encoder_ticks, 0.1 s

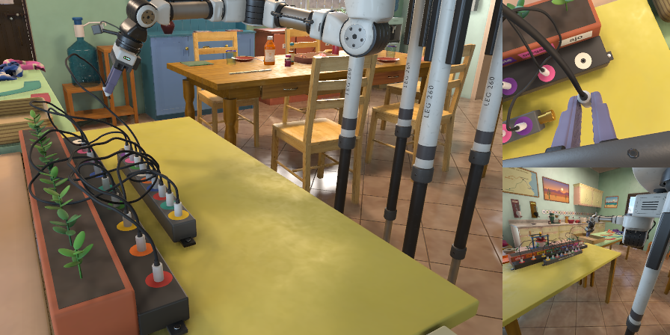R joints 71 99 -93 81 83 -64 20, 848 -341 192, 45 -18 -88, -14 -98 13, 13. Torso joints 675. Base. Camera 1079 862 434, -46 -80 -38, -87 49 1
2859,3176,991,2970,2995,1316,2271,13,675,0,0,2048

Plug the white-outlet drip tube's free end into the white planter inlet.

2853,3101,962,2953,2870,1467,2396,0,675,0,0,2048
